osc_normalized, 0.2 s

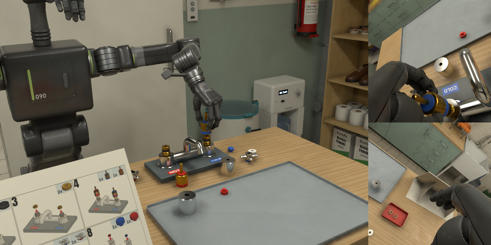R 435 39 1341, 0 0 -100, 100 0 0, 96, tips 15 -12 123, 21 106 124, 4 106 125, -13 107 122, -28 104 102. L 462 407 973, 0 0 -100, -97 -24 0, 26, tips 16 -26 124, 25 -67 125, 6 -67 125, -10 -43 56, -22 -42 51. Camera 1453 -177 1402, -84 43 -34, 46 88 -4

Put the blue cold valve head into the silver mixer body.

[0.000, 0.000, 0.000, 0.000, 0.000, 0.000, -1.00, 0.000, 0.000, 0.000, 0.000, 0.000, 0.000, 0.000, 0.000, 0.000, 0.000, 0.000, 0.000, 0.000, 0.000, 0.000, 0.005, 0.000, -0.102, 0.000, 0.000, 0.000, 0.77, 0.000, 0.000, 0.000, 0.000, 0.000, 0.000, 0.000, 0.000, 0.000, 0.000, 0.000, 0.000, 0.000, 0.000, 0.000]
